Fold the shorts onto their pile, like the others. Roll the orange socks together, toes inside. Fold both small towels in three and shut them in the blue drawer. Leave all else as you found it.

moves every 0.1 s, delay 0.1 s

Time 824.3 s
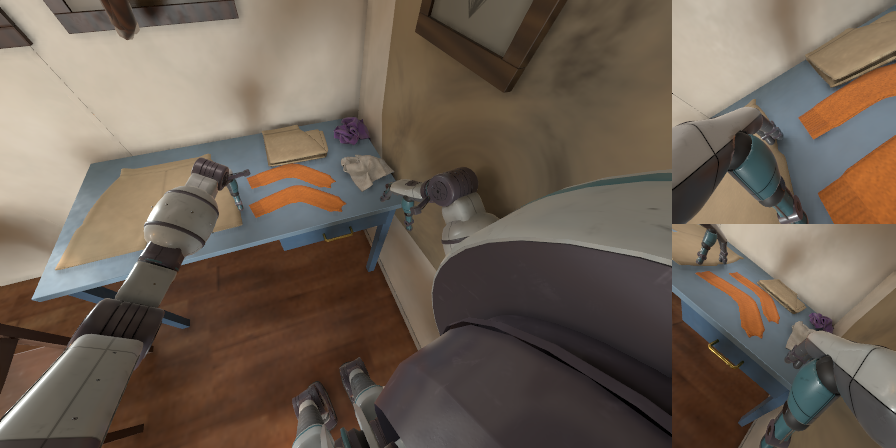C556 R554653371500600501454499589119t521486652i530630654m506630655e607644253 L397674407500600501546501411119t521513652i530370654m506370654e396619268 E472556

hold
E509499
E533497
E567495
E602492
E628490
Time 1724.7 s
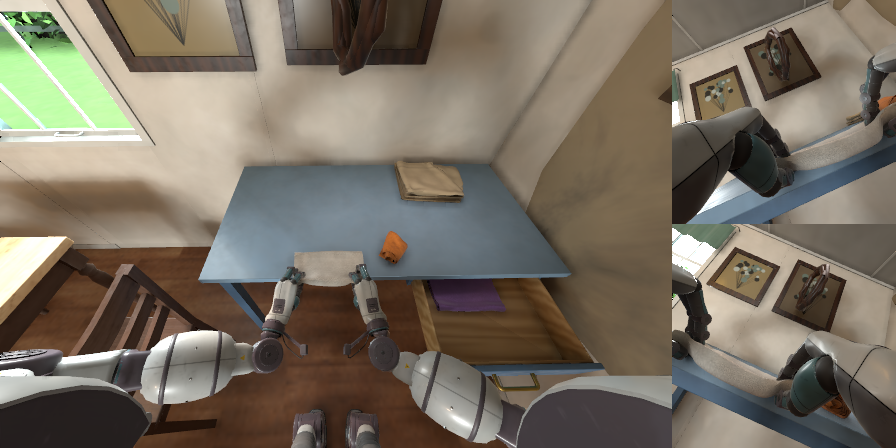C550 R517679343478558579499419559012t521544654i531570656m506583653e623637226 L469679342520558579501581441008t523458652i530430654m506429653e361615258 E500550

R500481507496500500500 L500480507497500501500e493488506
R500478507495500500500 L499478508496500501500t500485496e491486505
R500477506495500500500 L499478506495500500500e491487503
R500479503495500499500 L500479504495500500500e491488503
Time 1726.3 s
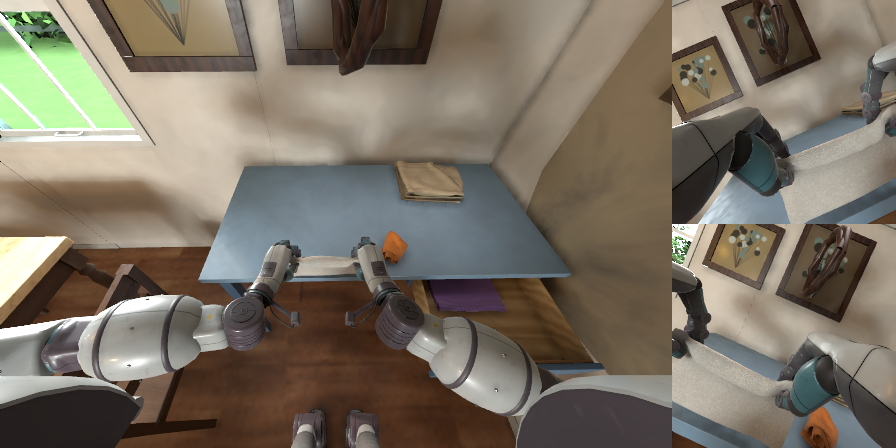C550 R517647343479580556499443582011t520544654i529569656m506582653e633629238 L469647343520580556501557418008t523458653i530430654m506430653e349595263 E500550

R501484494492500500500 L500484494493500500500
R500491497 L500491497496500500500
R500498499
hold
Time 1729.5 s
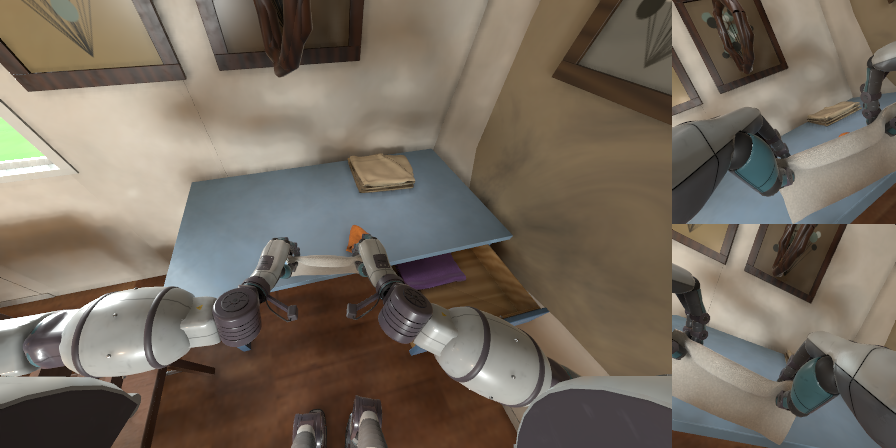C550 R517642341478585548499450587011t519544654i529569655m506582653e634627247 L469642340520584550501551414008t523458653i530431654m506430653e346591260 E500550

Ri500484495 B500500426
R500500500500500499500t504520494 B500500435
B500500446
B500500459
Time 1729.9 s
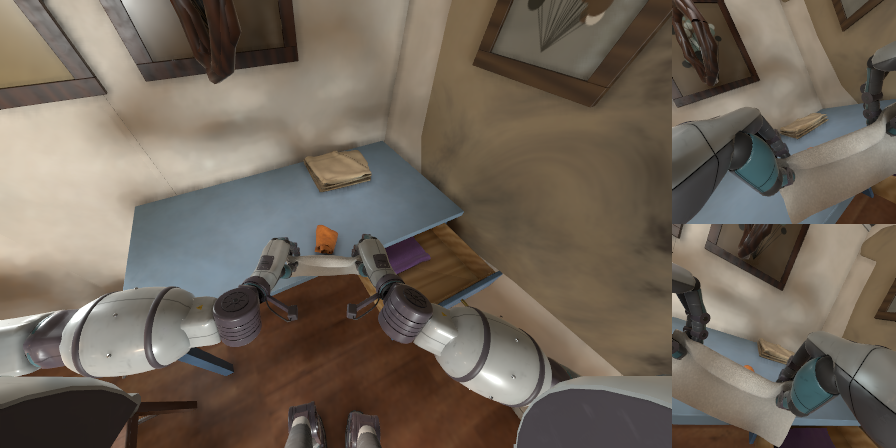C550 R517642341479585548499450587011t519543654i530568656m506581653e634627246 L469642340520584550501551414008t524458653i530431654m506430653e346592261 E500550

Rt504521493i499484494 B500500474
Rm500499500
hold
hold
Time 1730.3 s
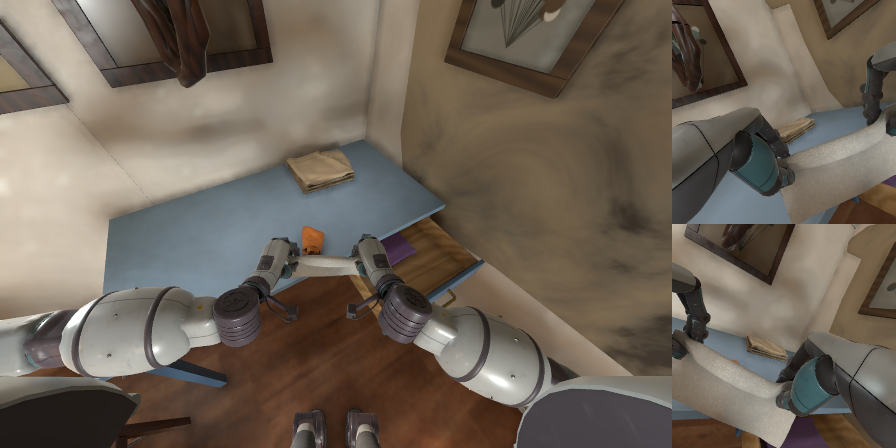C550 R517642341479585548499450587010t518544654i530568656m506581653e634627244 L469642340520584550501551414008t524458653i530431654m506430653e347592265 E500550

Rt505522493
hold
hold
hold
hold
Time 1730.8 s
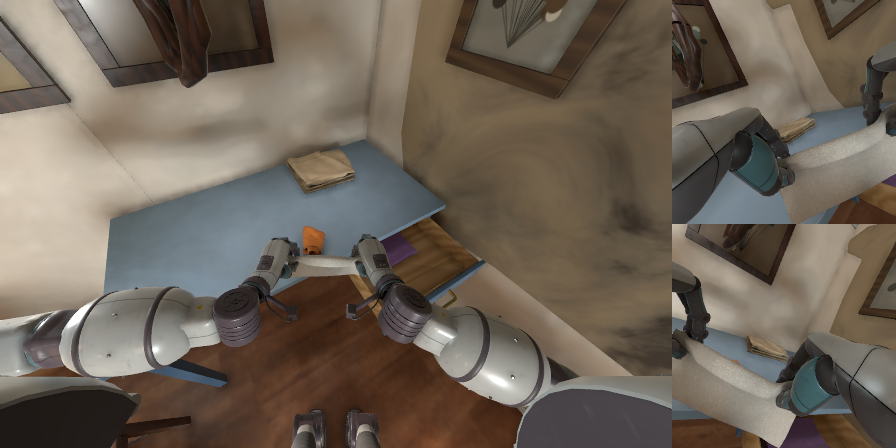C550 R517642341479585548499450587010t518544654i529568656m506580653e634627244 L469642340520584550501551414008t524458653i530431654m506430653e347591264 E500550

hold
R500500500
R501500501 L501500500
R513500507500498500500 L513500504499498500500
R529500516499495500500 L529500509499495500500
R541501522499493500500 L541501512499493500500e542542534
R544502524499493501500 L543502512499493500500e546541535
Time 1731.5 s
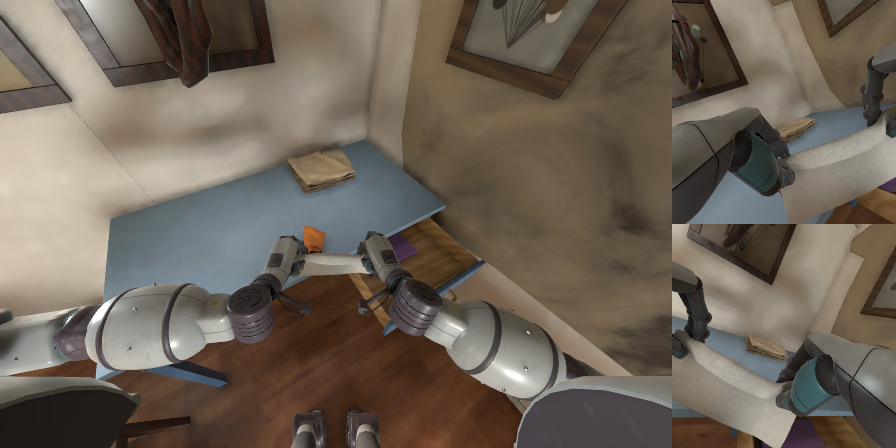C550 R524642345477585547495451587010t519544654i529568656m506580653e640622245 L477642343518585550505550413008t524458653i530431654m506430653e353597269 E500550

R543503523499494501500 L542503511499493501500e548538532
R540504522499494500500 L540504510499493501500e550537528
R539502522499493500500 L539502510499494500500e551533526
R539504521498493500500 L539505509499494500500e551530523
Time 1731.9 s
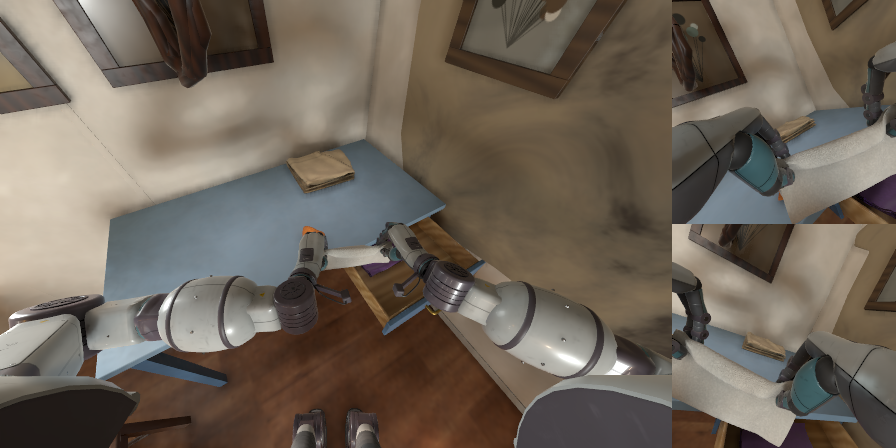C550 R538643353473585545489451587010t519544654i529568656m506580653e654604244 L490643347514585550512549414008t524458653i530431654m506430653e371613281 E500550

R539505522499493500500 L539505510499493500500e552528521
R538503523500493500500 L540503510499493500500e553524519
R538506522499492500500 L541505509499492500500e555523516
R539506523499491500500 L542506509499492500500e558522515
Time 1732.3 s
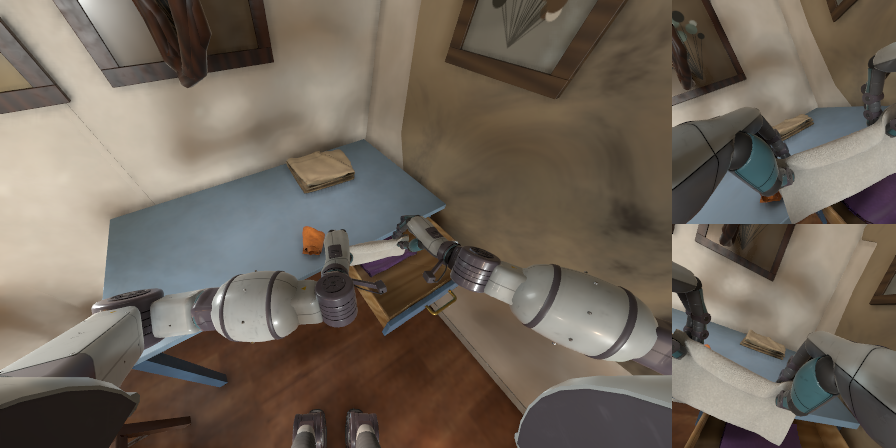C550 R554646362469586540479453586010t519544654i529568656m506580653e662589245 L508646351509587549521547414007t523458653i530431654m506430653e391624290 E500550

R541507526499491500500 L544507510500491500500e562520513
R543510526498490500500 L546510510499491500500e564518511
R537508524499492500500 L541508509500492500500e556513507
R529506518499494500500 L531507506500494500500e543513498
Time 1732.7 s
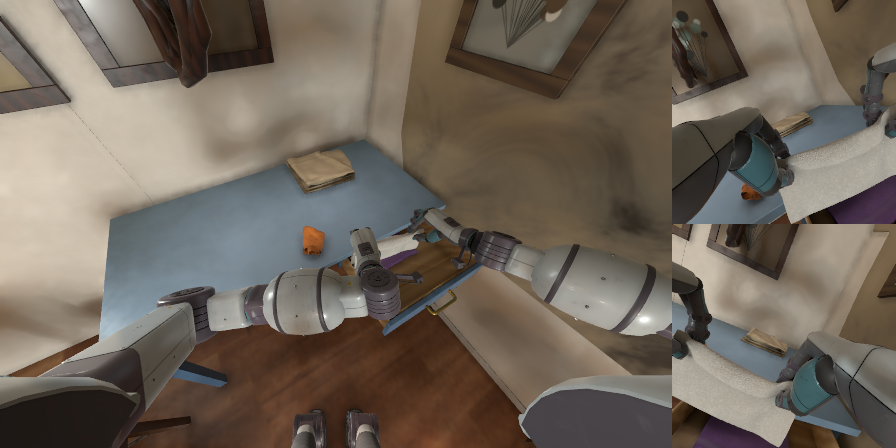C550 R570649372465587534468454583010t520543654i529568656m506580653e666577249 L525649355503587549532546417007t522458653i530431654m506430653e416632295 E500550

R520506512499495500500 L522506504500495500500e535517488
R518504512500495499500 L520506503499495499500e533516487
R519507512500495499500 L522507504500495499500
R522509514499495499500 L524509505500495500500
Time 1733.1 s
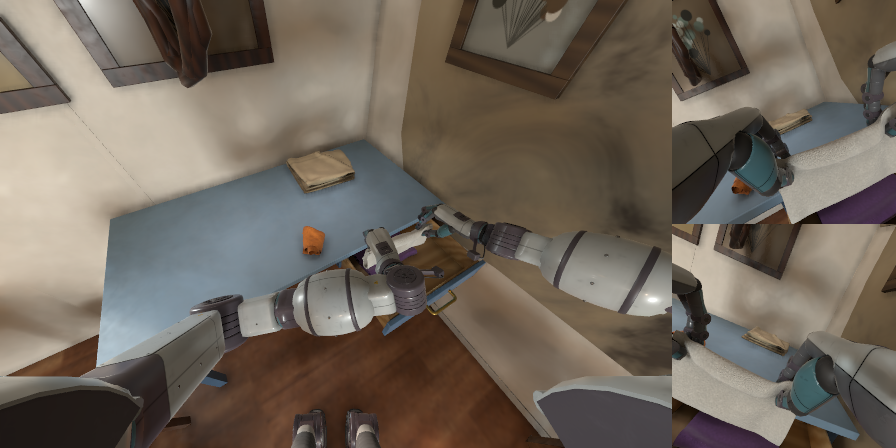C550 R578651378462587531462455580010t520543654i529568656m506580653e667569255 L535651357500587549539545419007t522458653i530431654m506430653e432638293 E500550

R522512513499495500500e498488518 L525512505499495500500
R519514511499495500500e497495514 L521513503499496499500
R514518505498496499500 L516515501499497499500
R507519502 L508520498
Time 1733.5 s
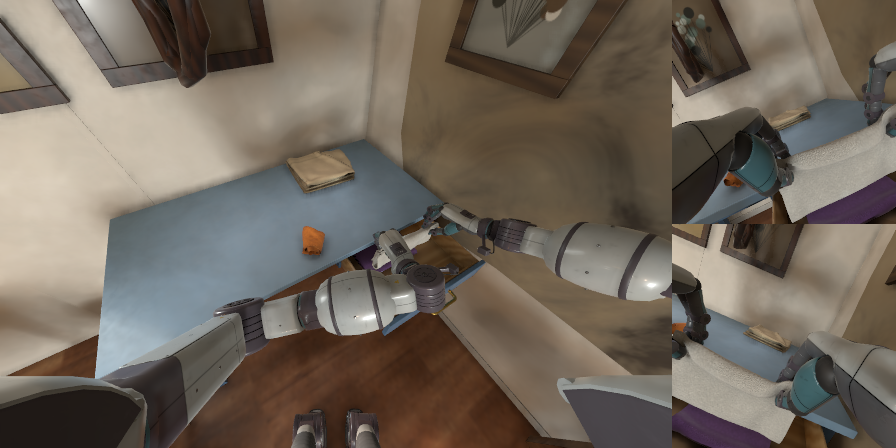C550 R586657382460588528456455578010t520543654i529568656m506580653e666565261 L544656359497588548544544422007t522458653i530431654m506430653e445640291 E500550

R503524499 L503525498e502504494
R501531497499500499500 L500531497499500499500e497505493
R501533498 L501532499
R501535499499500499500 L501535498
